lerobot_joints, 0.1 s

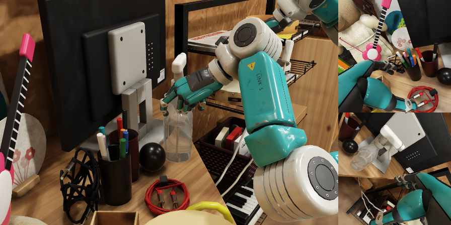R joints 151 7 -82 78 -84 100 -108, 363 39 250, 0 0 -100, 100 0 0, 63, tips 10 -8 81, 14 69 82, 3 70 83, -8 70 80, -19 69 68. L joints 121 70 -57 109 69 -107 87, 393 277 211, 37 -25 -90, -61 -79 -4, 54, tips 9 1 83, 16 -63 83, 4 -63 83, -6 -27 43, -14 -26 40. Torso joints 68. Camera 105 705 435, 55 -73 -41, -80 -60 0
{"right_j1.pos": 151.2, "right_j2.pos": 7.0, "right_j3.pos": -81.9, "right_j4.pos": 78.0, "right_j5.pos": -84.2, "right_j6.pos": 100.4, "right_j7.pos": -107.9, "right_grip.pos": 100, "right_thumb_x.pos": 9.8, "right_thumb_y.pos": -7.6, "right_thumb_z.pos": 81.3, "right_index_x.pos": 13.9, "right_index_y.pos": 69.4, "right_index_z.pos": 82.1, "right_middle_x.pos": 2.6, "right_middle_y.pos": 69.8, "right_middle_z.pos": 82.7, "right_ring_x.pos": -8.3, "right_ring_y.pos": 70.1, "right_ring_z.pos": 80.3, "right_little_x.pos": -18.6, "right_little_y.pos": 68.6, "right_little_z.pos": 67.6, "left_j1.pos": 121.3, "left_j2.pos": 69.9, "left_j3.pos": -57.3, "left_j4.pos": 108.7, "left_j5.pos": 68.7, "left_j6.pos": -107.2, "left_j7.pos": 86.7, "left_grip.pos": 85, "left_thumb_x.pos": 9.5, "left_thumb_y.pos": 1.1, "left_thumb_z.pos": 82.5, "left_index_x.pos": 15.7, "left_index_y.pos": -63.1, "left_index_z.pos": 83.1, "left_middle_x.pos": 3.9, "left_middle_y.pos": -62.8, "left_middle_z.pos": 82.6, "left_ring_x.pos": -6.4, "left_ring_y.pos": -26.7, "left_ring_z.pos": 43.3, "left_little_x.pos": -14.5, "left_little_y.pos": -26.1, "left_little_z.pos": 39.6, "t1.pos": 67.7}

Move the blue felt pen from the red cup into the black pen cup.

{"done": true}
